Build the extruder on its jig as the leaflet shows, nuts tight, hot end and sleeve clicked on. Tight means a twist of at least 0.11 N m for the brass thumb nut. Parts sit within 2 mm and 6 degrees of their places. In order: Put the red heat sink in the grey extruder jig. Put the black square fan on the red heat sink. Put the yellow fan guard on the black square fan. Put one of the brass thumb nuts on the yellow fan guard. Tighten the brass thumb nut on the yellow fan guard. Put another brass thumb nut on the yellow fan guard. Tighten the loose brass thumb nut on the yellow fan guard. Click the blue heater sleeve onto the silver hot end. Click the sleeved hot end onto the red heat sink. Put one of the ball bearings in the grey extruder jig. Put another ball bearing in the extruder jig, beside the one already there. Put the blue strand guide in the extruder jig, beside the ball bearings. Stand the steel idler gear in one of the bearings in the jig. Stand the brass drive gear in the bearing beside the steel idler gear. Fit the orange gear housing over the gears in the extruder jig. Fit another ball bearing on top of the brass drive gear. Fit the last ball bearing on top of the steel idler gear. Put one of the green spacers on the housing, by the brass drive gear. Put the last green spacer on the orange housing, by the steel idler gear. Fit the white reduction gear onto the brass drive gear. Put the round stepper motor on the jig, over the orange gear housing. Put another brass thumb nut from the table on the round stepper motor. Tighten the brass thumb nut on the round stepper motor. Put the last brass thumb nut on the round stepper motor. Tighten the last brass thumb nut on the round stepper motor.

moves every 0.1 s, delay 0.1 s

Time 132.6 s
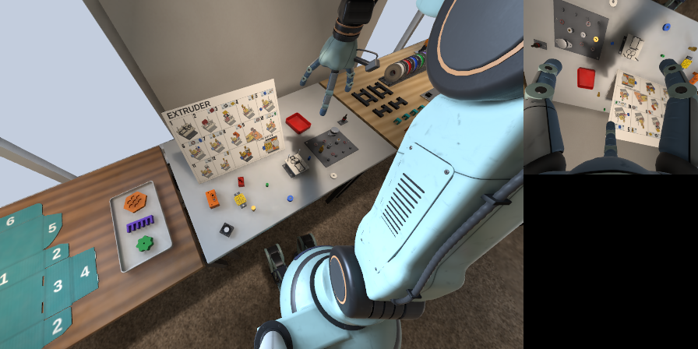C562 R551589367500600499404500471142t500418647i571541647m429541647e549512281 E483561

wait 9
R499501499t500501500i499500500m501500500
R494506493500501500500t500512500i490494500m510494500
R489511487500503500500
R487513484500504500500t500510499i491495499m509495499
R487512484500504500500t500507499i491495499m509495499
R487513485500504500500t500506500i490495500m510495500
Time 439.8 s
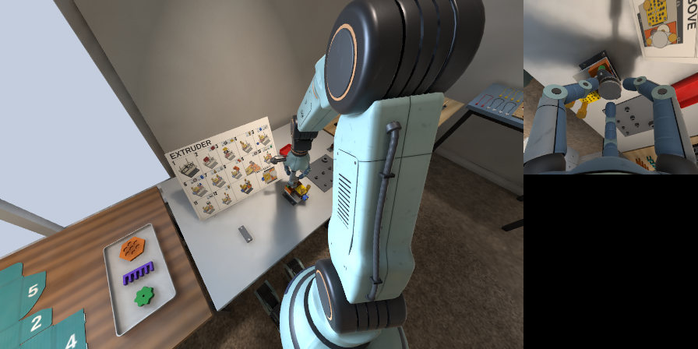C552 R536643359502600501538498593042t500472646i525514646m475514646e535518297 E464551

R469485491497488497500
R453490486496483496500
R443491482495479496500
R437493478495478496500
R436495476496478497500
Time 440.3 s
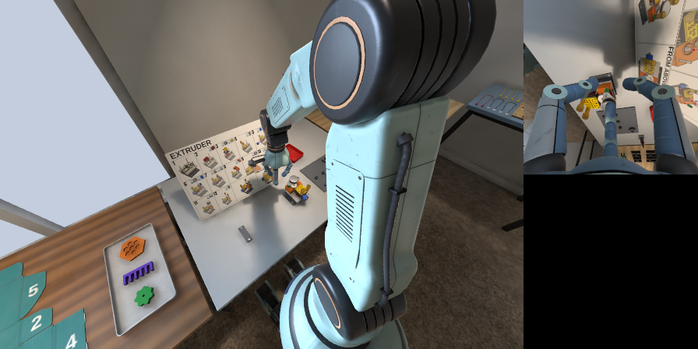C552 R511637351510599496507504600042t500472646i525514646m475515646e528517292 E464551

R436497475497479498500
R436498474498479498500
R436499474499480498500
R436498474501480498500
R437498474502480499500
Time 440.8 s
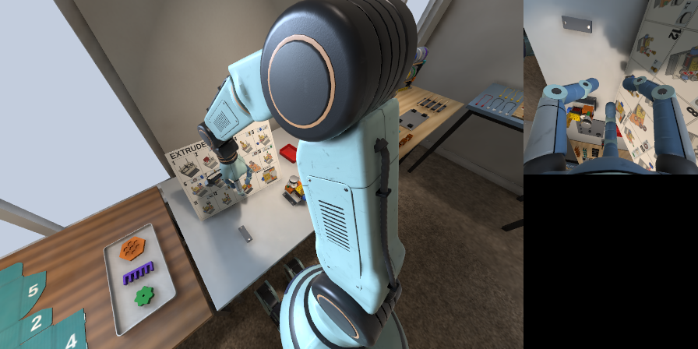C552 R480635339517599498472507596042t500472646i525514646m475515646e518519291 E464551

R437497473503480500500
R438497472504480500500
R438497472505479500500
R438498474506479501500
R437499477507480501500
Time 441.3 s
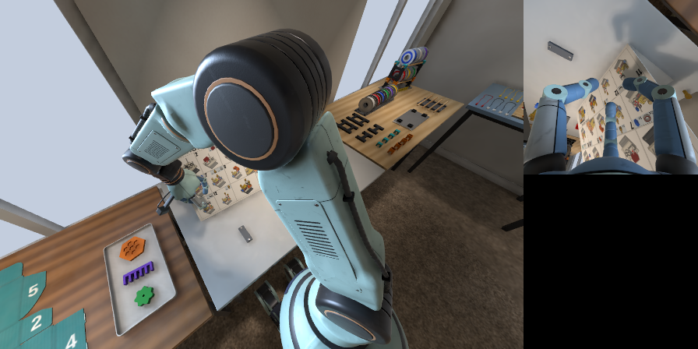C552 R442633323516598515435499576042t500472646i525514646m475515646e500525286 E464551

R437504489510481500500
R439511504513484500500
R448518525516491500500
R459524544518498500500
R471526555518504501500
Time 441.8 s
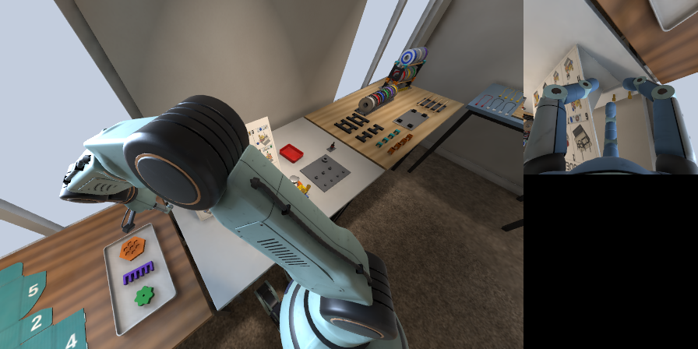C552 R415639327512591538419487558042t500472646i525514646m475515646e483537284 E464551

R479527560518507502500
R486526562516506502500
R490525561515504502500
R494522554513502501500
R497519547511500499500
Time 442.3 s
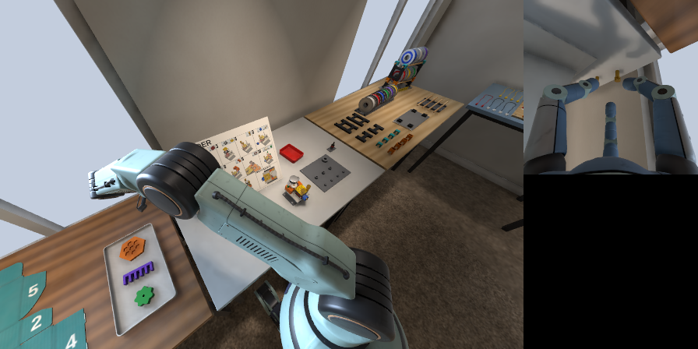C552 R405653361516576563425468558042t500472646i525514646m475515646e468566294 E464551

R499514538509499498500
R500510529506498499500
R502506517504499500500
hold
R500500501
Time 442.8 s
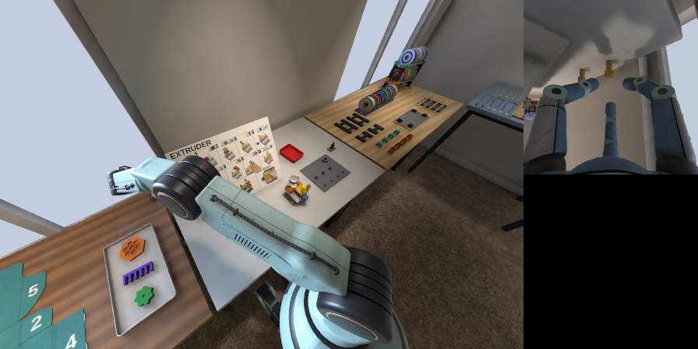C552 R404657373516569570423464553042t500472646i525514646m475515646e466575298 E464551

hold
hold
R502504503t500504500i496498500m504498500
R503507506500501500500
R503509507m504498500
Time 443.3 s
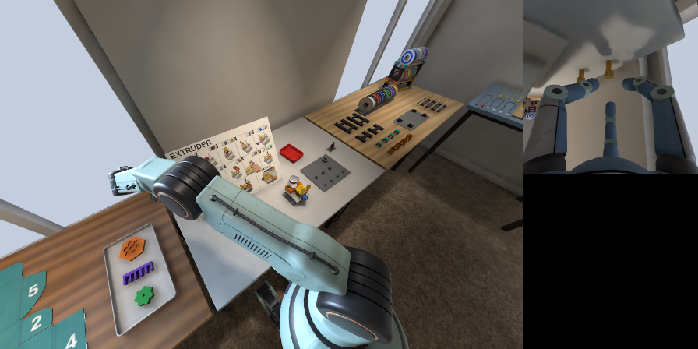C552 R405658374516569570424464553038t500473646i523513646m476514646e466576298 E464551

R502508507500501500500t500499500i499500500m501500500
R503511508t500503499i496497498m504497498
R503512509t500502500i498499500m502499500
R502508506t500502500i497498499m503498499
Rt500504499i494497498m506496498
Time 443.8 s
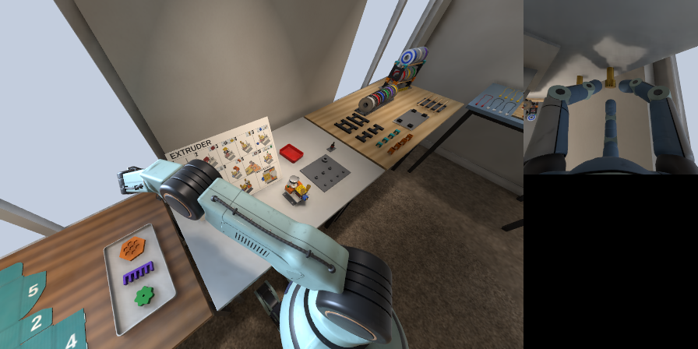C552 R406664378517569570424464554029t500477646i519511646m481511646e466581300 E464551

R500500500t500500501i500500501m501500500
Rt500503499i497498499m503498499
R500501500t500499500i501501501m499501501
Rt500503501i499499501m500500502
R500502499t500501500i499500500m500500501
R500502499t500502501i498499501m502499501
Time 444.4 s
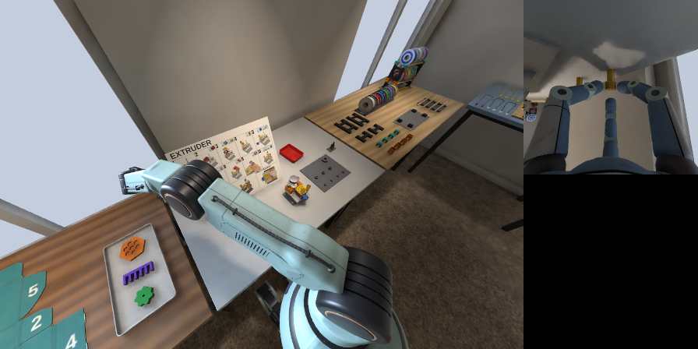C552 R406664378517569570424464554024t500480646i517510646m483510646e466582301 E464551

R499502499t500504500i497498500m504498500
Ri497498501
Rt500504500i497498500m504498500
Rt500501499i499499499m502499499
Rt500504498i495496497m505497497
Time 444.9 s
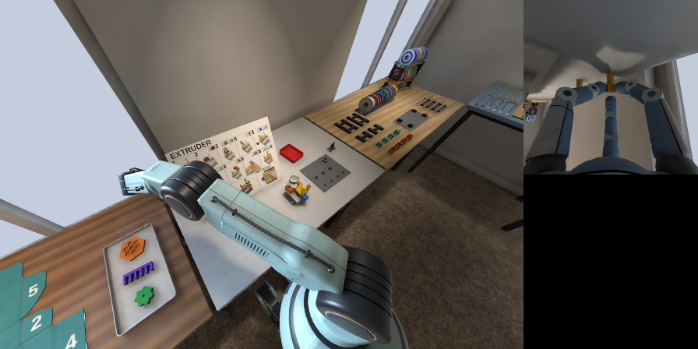C552 R406665378517569570424464554016t500484647i514508647m487508646e465582301 E464551

Rt500502498i496497497m503498498
Rt500503499
Ri498499500m501499500
Rt500497502i503502502m497502502
Rt500501500i499500500m501499500
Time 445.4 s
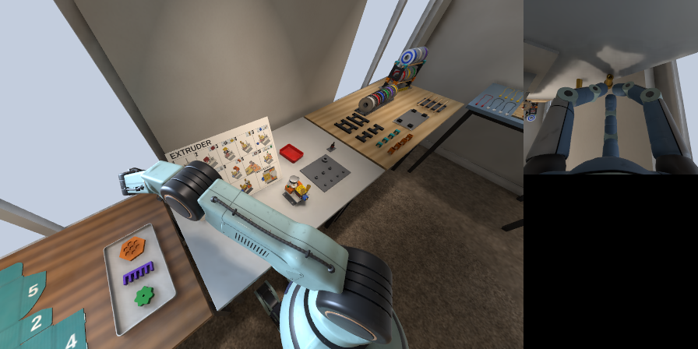C552 R406665378517569570424464554008t500487645i510505644m491505644e465582301 E464551

Rt500499501i501501501m499500501
Rt500504498i496498498m504498498
Rt500500501i501500500m500500501
Rt500503499i497498498m504498498
Rt500499501i501501501m499500501
Rt500503499i496498499m504498498
Rt500500501i502501501m499501501
Rt500499501i503502502m496502502
hold
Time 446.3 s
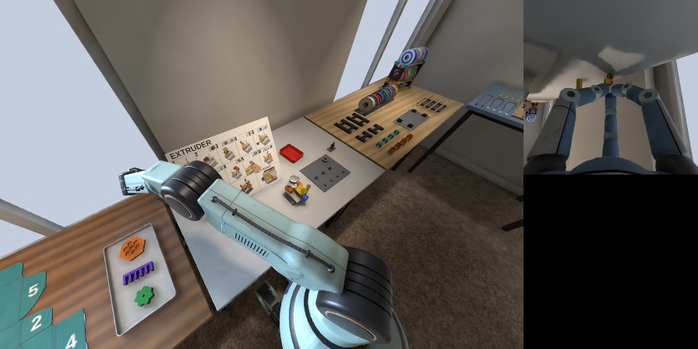C552 R406665378517569570424464554005t500488646i509505644m492504645e465582301 E464551

Rt500497501i503502502m496503502
R502499503498502500500t500491501i507504501m492505501
R503499508495504501500t500492500
R504499511494505502500
R504499512494506502500
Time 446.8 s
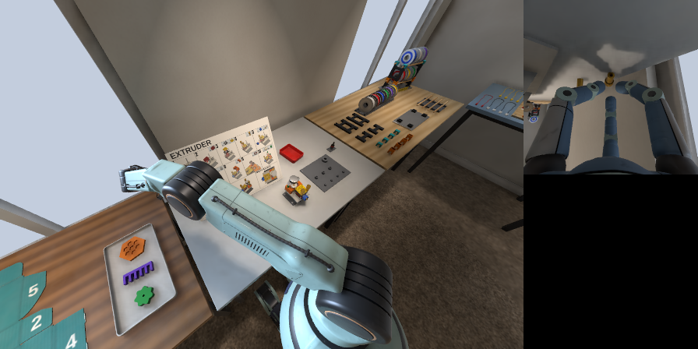C552 R407664380519572567426465558022t500480647i516509647m484509647e466583302 E464551

R503499508495504502500
R501502503
R500503501
R500504500
R500504500
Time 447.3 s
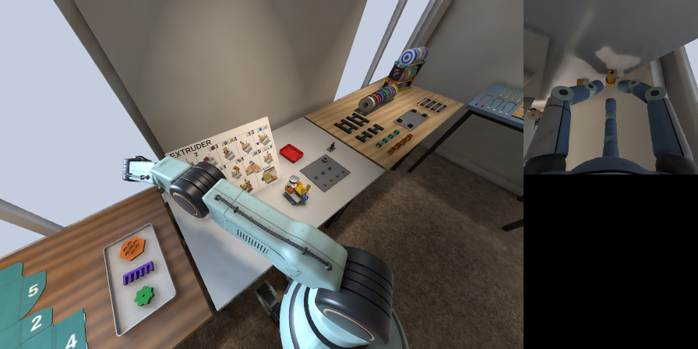C552 R408665383520577561430468564026t500479646i518511647m482511647e466588305 E464551

R500505500
R500504500500501500500
R500504500
R500503500
hold
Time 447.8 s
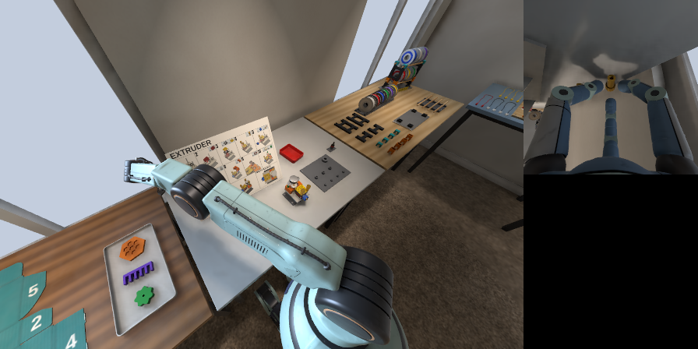C552 R408668383521577561431468565026t500479646i518511647m482511647e466590305 E464551

hold
hold
R500503501
R500505501500499500500
R500506500
R500500500500500500500
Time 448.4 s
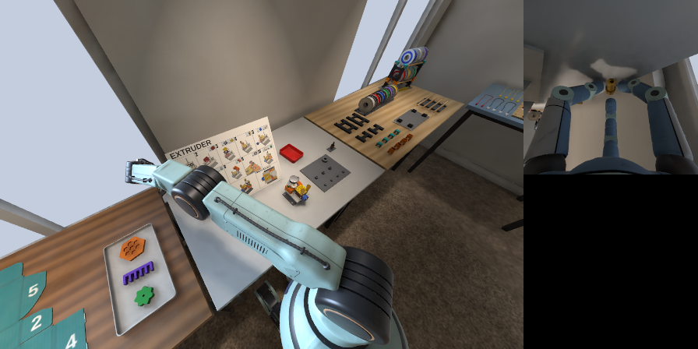C552 R408669383520577561430468564026t500480646i518511647m482511647e466590305 E464551

Ri501500500
hold
Rt500499501
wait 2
Rt500500501i499499499m502499499
R499501499t500504499i494497498m506496498
Rt500507497i490494496m510494495
